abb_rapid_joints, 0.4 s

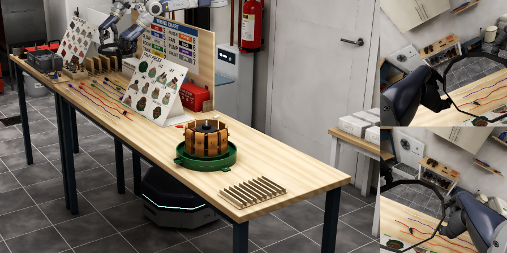R joints -6 95 -100 77 59 -71 102, 525 153 343, 2 24 -97, 100 -10 0, 27, tips 7 19 123, 13 79 125, 6 44 67, -10 40 60, -21 40 54. L joints 76 93 -96 93 95 -44 21, 530 332 344, 0 -25 -97, -100 1 0, 28, tips 13 -17 124, 14 -77 125, 6 -44 74, -10 -40 66, -21 -39 59. Torso joints 786. Base. Camera 1754 2586 979, -53 -76 -37, -82 58 -1
T_ROB_R: MoveAbsJ [-6.0,95.4,-99.8,76.7,58.7,-70.7,101.8], vmax, fine, tool0;
T_ROB_R: g_MoveTo 27.4;
T_ROB_R: Set_thumb [7.1,19.0,123.5];
T_ROB_R: Set_index [13.1,79.3,125.5];
T_ROB_R: Set_middle [6.1,43.6,67.3];
T_ROB_R: Set_ring [-10.1,40.5,60.2];
T_ROB_R: Set_little [-21.3,40.1,54.5];
T_ROB_L: MoveAbsJ [75.8,93.4,-96.0,93.4,94.5,-44.4,21.1], vmax, fine, tool0;
T_ROB_L: g_MoveTo 28.3;
T_ROB_L: Set_thumb [13.2,-17.1,123.8];
T_ROB_L: Set_index [14.3,-77.3,124.8];
T_ROB_L: Set_middle [6.3,-43.5,74.0];
T_ROB_L: Set_ring [-10.1,-40.1,66.0];
T_ROB_L: Set_little [-21.3,-39.2,59.3];
Set_torso [786.3];
Set_base [0.0,0.0,0.0];

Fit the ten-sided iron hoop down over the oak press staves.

T_ROB_R: MoveAbsJ [-15.8,93.4,-98.5,64.4,58.9,-68.1,96.7], vmax, fine, tool0;
T_ROB_R: g_MoveTo 13.6;
T_ROB_R: Set_thumb [15.2,20.5,124.0];
T_ROB_R: Set_index [15.2,74.8,125.0];
T_ROB_R: Set_middle [6.1,43.6,69.4];
T_ROB_R: Set_ring [-9.9,41.4,61.2];
T_ROB_R: Set_little [-21.4,40.0,55.8];
T_ROB_L: MoveAbsJ [79.0,91.0,-93.9,88.1,97.8,-47.1,13.4], vmax, fine, tool0;
T_ROB_L: g_MoveTo 10.6;
T_ROB_L: Set_thumb [14.9,-23.4,123.8];
T_ROB_L: Set_index [15.6,-70.0,124.9];
T_ROB_L: Set_middle [6.3,-43.5,68.8];
T_ROB_L: Set_ring [-10.1,-40.0,60.8];
T_ROB_L: Set_little [-20.4,-39.3,55.8];
Set_base [0.0,-0.1,0.0];
